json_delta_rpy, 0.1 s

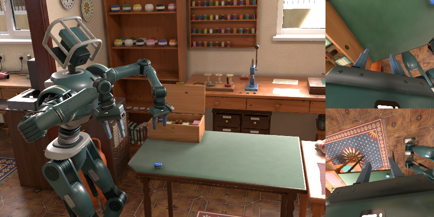R 377 -323 1132, 18 1 -98, -98 0 -18, 49. L 381 261 926, -8 7 -99, -63 -78 -1, 57. Base. Camera 959 -1574 1740, -27 90 -35, 96 27 -5

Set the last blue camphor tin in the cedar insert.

{"left": {"position": {"x": 4.1, "y": -19.1, "z": -4.6}, "rotation": {"roll": -1.0, "pitch": -0.6, "yaw": -0.1}}}
